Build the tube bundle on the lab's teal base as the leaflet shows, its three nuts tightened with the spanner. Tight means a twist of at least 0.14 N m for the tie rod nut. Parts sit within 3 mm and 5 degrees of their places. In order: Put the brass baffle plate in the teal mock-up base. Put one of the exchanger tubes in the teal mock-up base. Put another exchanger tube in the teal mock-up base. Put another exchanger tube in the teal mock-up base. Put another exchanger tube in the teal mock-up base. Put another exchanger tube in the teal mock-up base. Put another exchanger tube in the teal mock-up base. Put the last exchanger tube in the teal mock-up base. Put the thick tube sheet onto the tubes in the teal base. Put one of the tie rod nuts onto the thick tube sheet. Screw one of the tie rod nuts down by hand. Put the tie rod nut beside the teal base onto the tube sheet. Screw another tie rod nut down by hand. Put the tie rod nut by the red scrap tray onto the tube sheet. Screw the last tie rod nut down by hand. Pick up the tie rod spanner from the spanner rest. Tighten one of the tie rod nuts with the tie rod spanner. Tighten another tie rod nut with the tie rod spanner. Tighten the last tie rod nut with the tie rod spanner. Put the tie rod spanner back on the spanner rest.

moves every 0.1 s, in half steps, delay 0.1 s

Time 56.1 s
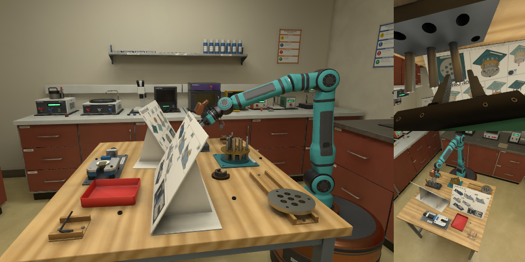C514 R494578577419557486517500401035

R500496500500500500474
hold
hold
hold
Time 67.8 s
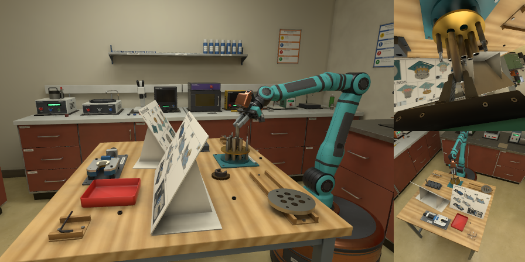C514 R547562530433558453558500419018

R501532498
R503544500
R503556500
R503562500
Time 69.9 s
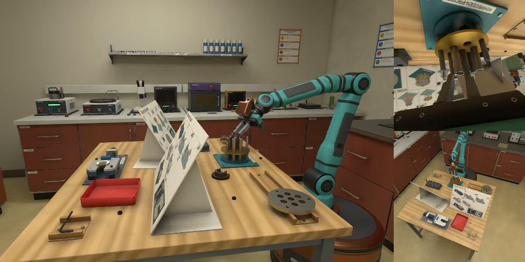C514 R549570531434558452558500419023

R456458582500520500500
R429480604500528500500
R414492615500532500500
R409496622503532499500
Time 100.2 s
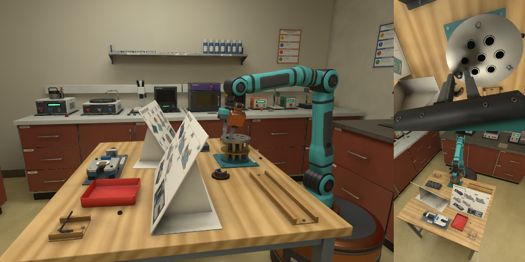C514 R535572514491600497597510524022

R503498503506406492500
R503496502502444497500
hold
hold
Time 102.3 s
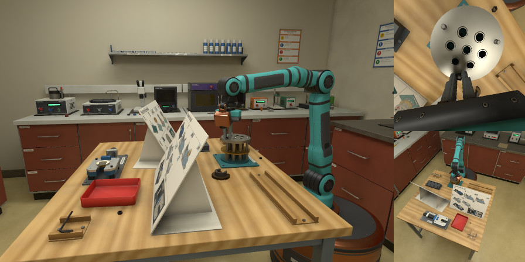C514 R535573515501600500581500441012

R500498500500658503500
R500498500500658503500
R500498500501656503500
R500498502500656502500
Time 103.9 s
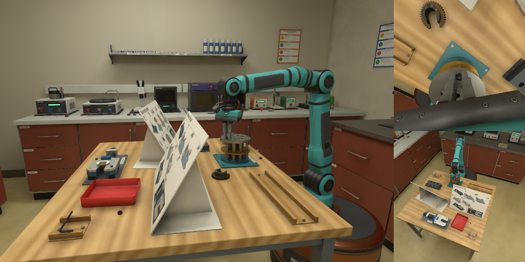C514 R535573515500600500422500563012

hold
hold
hold
hold
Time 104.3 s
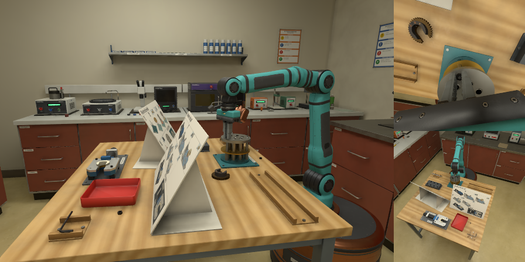C514 R535573515500600500443500582012

R502496501500500500510
R502496501500500500509
hold
R503498502
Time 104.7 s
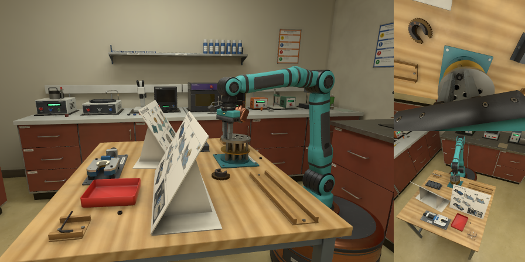C514 R535573515500600500444500583021

R503498502500492500500
R503498502500454500500
R502498501500408500500
R502498501500370500500
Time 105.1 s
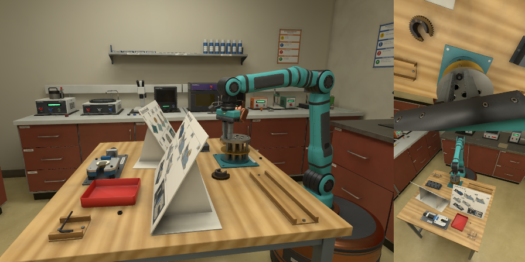C514 R535573515500600500436500576021

R501498501500352500500
R501496502500346500500
R503496501500344500500
R502496502500342502500
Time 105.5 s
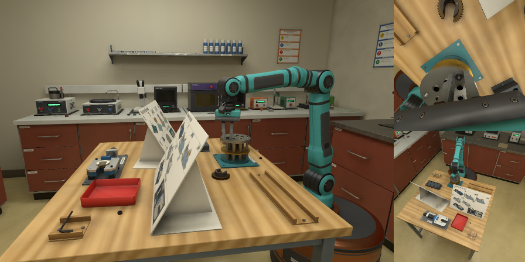C514 R535573515501600500401501512021

R504498502500342502500
R504498503500340502500
R504498502500342500500
R502496501500342500500
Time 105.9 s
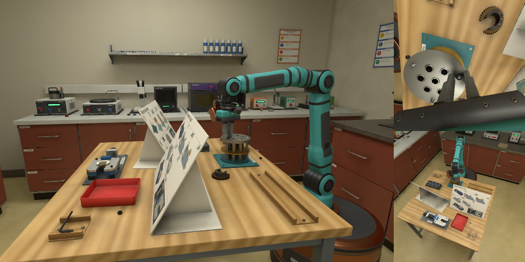C514 R535573515500600500425500434021

R501496501500342500500
R501496502500342500500
R503498501500342500500
R502498502500342500500
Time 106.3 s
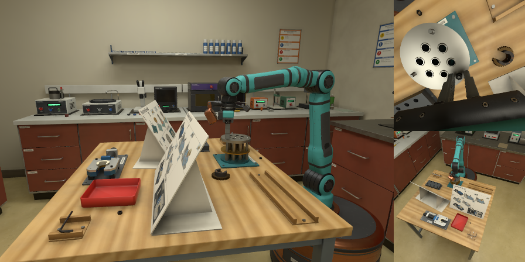C514 R535573515500600501508501400021

R502498502498342500500
R503496503498342499500
R503496504498342499500
R503496503500342500500
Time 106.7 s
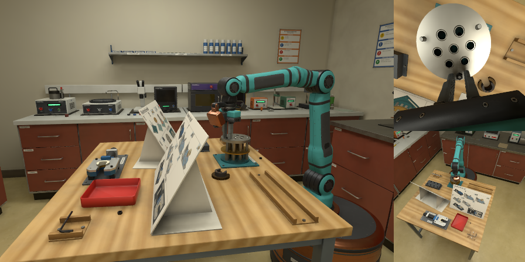C514 R535573515500600500572500431021

R501498502500342500500
R503498501500342500500
R502498501500340500500
R502498502500340500500
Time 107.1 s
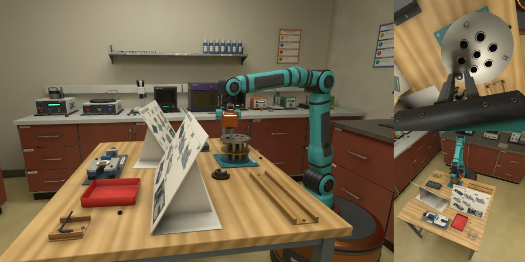C514 R535573515500600500600500506021

R502496500500342500500
R502496501500346500500
R502496501501380498500
R501498501501424499479
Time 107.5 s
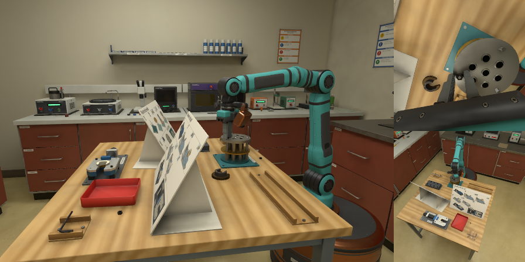C514 R535573515500600500563500578021

hold
hold
hold
R503498501500502500500
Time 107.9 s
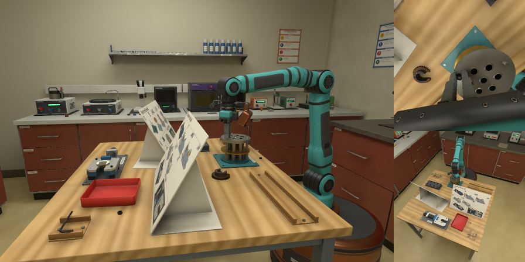C514 R535573515500600500543500590012

R503498501500538500500
R503498501498584501500
R503498501498624501500
R503498501498644501500
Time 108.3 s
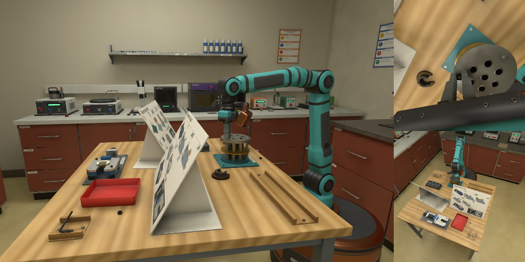C514 R535573515501600500562500578012

R501498501499652501500
R502498501500656500500
R502498501500658500500
R502498500500658502500
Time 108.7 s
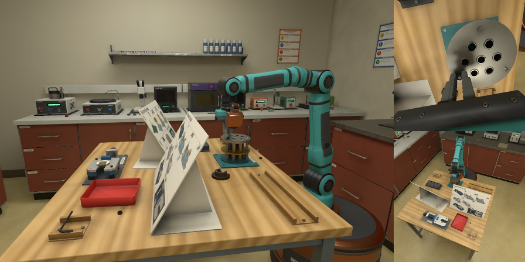C514 R535573515501600500600499500012

R502498500500658502500
R500498500500658502500
R500498500501658502500
R500498500501658502500
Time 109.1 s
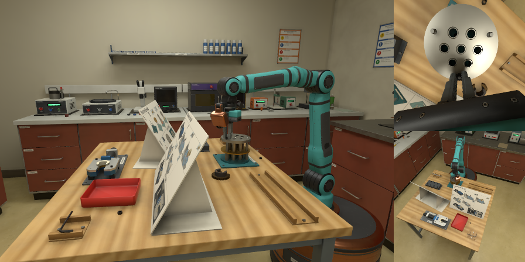C514 R535573515501600500568499426012

R500498500501658501500
R500498500501658503500
R500498500501658503500
R500498502500658502500
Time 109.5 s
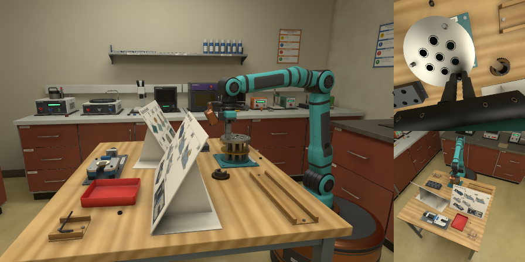C514 R535573515500600500502500400012

R500498502500658502500
R501498502501660502500
R501498502501660502500
R501498502500658500500
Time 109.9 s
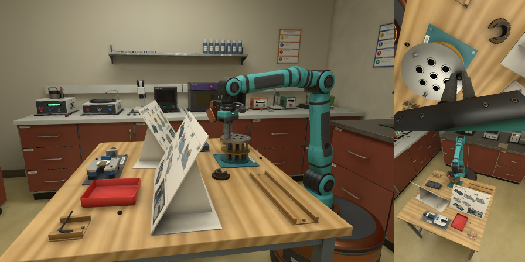C514 R535573515500600500427500432012

R500498503500658500500
R501498503500658500500
R501498502500658500500
R502498502500658500500
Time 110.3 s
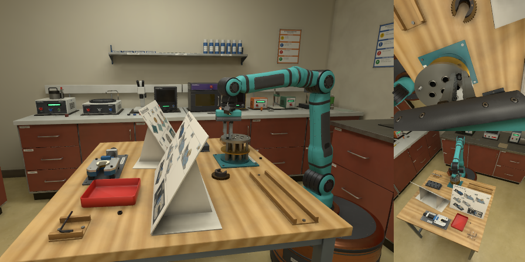C514 R535573515500600500400500508012

R500498502500658500500
R501498502500630500500
R501498502500586500500
hold
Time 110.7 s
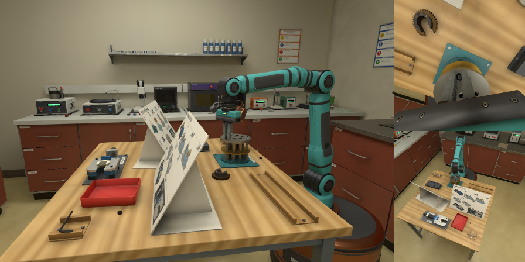C514 R535573515500600500438500578012

hold
hold
hold
R502498501500500500510
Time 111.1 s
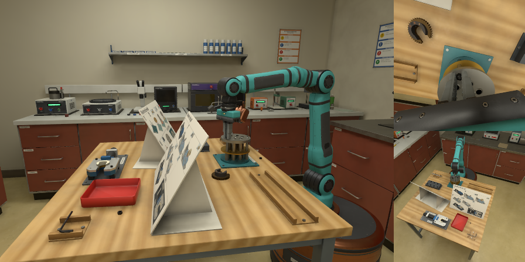C514 R535573515500600500444500583012

R502498501500500500509
hold
R503496502500470500500
R503496502500426500500
